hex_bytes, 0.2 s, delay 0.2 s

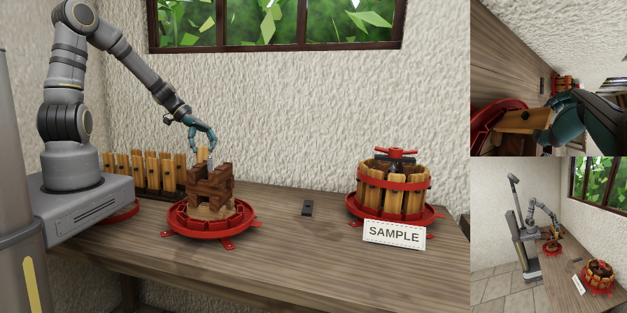R -102 234 975, 14 86 -50, 95 2 30, 35, tips 13 15 105, 21 66 105, 5 61 104. Base. Camera 444, 0 26 97, 100 0 0

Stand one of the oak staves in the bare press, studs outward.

800800800800800800BC67F37CD80E7FD80E80B80982180F800800800
